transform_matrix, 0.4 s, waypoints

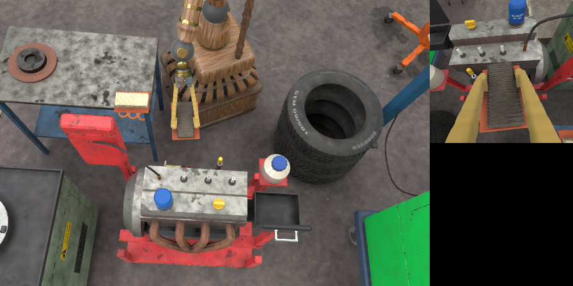R 432 595 207, 21 62 -76, 94 -34 -2, 73. Camera 698 1239 1678, -22 -32 -92, -91 40 8
matrix: 0.273 0.940 0.206 0.432 0.709 -0.341 0.617 0.595 0.650 -0.022 -0.759 0.207; gripper: 0.073

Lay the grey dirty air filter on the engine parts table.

matrix: 0.536 0.694 0.481 0.516 0.548 -0.719 0.427 0.466 0.642 0.035 -0.766 0.194; gripper: 0.058
